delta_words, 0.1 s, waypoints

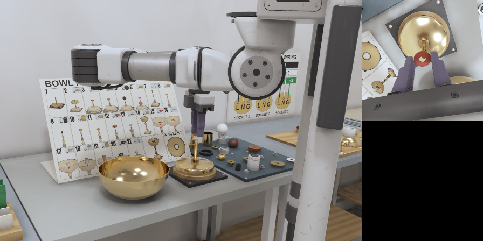R 63 292 1078, 0 100 0, 39 0 -92, 27. Base. Camera 425, 1 23 97, 100 -4 0

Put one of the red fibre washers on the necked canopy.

R left 2 down 2 near 2 tipaway 0 close 6
